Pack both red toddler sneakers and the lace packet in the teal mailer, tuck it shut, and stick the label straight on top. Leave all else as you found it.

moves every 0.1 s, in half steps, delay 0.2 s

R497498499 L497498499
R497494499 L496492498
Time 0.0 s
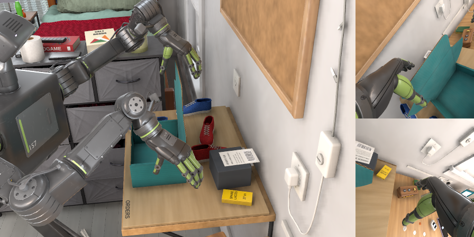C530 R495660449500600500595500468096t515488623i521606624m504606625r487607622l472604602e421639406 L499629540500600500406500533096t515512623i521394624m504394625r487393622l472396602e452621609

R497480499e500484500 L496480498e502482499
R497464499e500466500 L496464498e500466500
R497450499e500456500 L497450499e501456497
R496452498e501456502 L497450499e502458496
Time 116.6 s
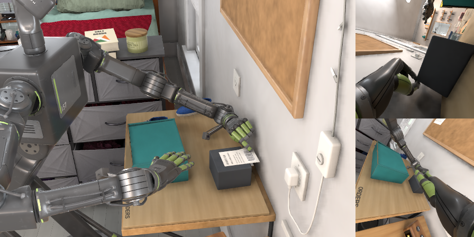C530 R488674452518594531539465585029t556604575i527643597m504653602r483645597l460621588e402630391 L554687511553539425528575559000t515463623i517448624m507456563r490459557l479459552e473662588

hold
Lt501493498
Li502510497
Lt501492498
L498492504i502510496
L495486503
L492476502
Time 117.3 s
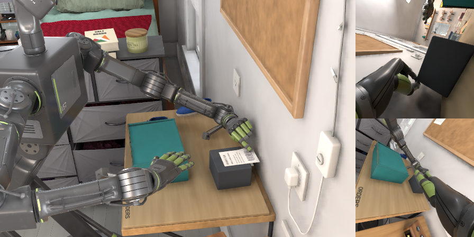C530 R487674452518594531539465585029t556604575i527643597m504653602r483645597l460621588e402630391 L554687511553539425528575559000t516463623i517449625m507455563r490457556l478458551e473662588

L486466503t501491497i501510496
L481456504
L479450503
L478448501t501494498i501508497
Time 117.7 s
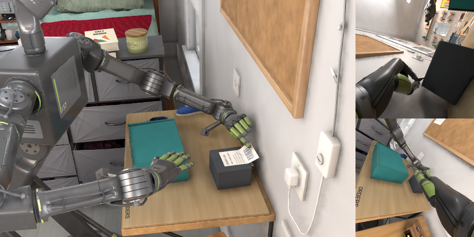C530 R487674452518594531539465585029t556604575i527643597m504653602r483645597l460621588e402630390 L552682510553540425528575560000t515461623i517450625m507455563r490457556l478458551e472661592

L476448502t501493498i501509497
L474444503
L474442499t501496499i501505498
L474440499t501498499i500502499m500500501r500500501l500501501
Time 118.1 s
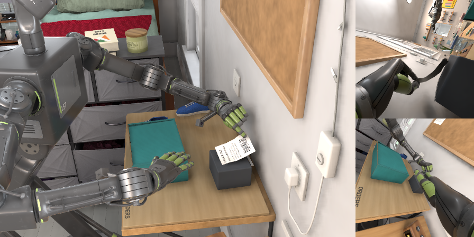C530 R487674452518594531539465585029t556604575i527643597m504653602r483645597l460621588e402630390 L548671510553540425528575560000t515462623i517451625m507455563r490457556l478458551e470660601

L476434498m500500502r500501502l501501502
L479438500m500501503r500501502
L485450502t501498500r500501502l501500502
L489470501
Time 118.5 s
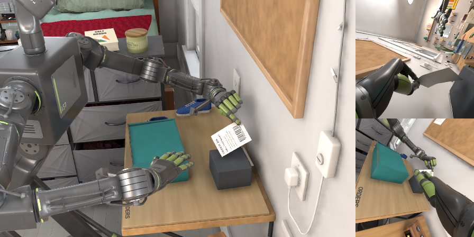C530 R487674452518594531539465585029t556604575i527643597m504653602r483645597l460621588e402630391 L543658510553539425528575560000t515462623i517450625m507455564r490458557l478459552e469655609

L494486501
hold
hold
B497499502
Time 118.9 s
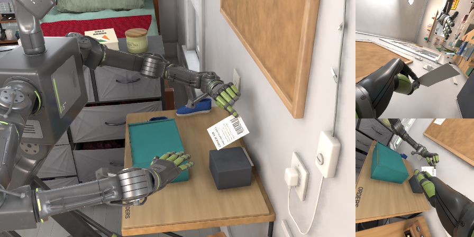C530 R487674452518594531539465585029t556604575i527643597m504653602r483645597l460621588e402630391 L541653510553539425528575560000t515462624i517450625m507456566r490458559l479459553e469652611

B488497508
B475494516
B462490523
B452487529
